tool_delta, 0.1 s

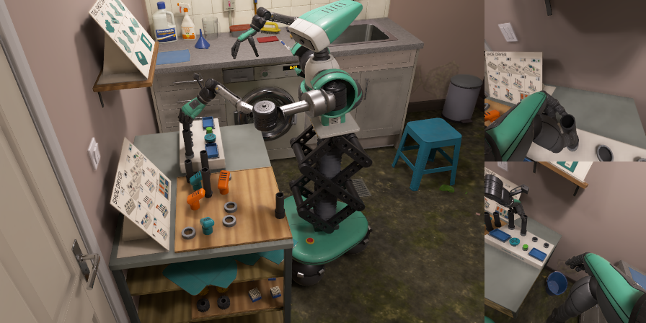R -25 758 1990, 1 98 -20, -100 -1 -10, 96, tips 15 -12 123, 21 106 124, 4 106 125, -13 107 122, -28 104 102. L -316 911 1626, -33 88 35, 73 0 69, 16, tips 15 -25 124, 15 -67 125, 7 -44 66, -10 -41 59, -21 -40 54. Base. Camera 1118, -3 58 81, 100 6 0

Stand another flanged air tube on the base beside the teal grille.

R500500500 L498500505500500500485t501494499i500506498m500500500r500500500l501500500 B500500500
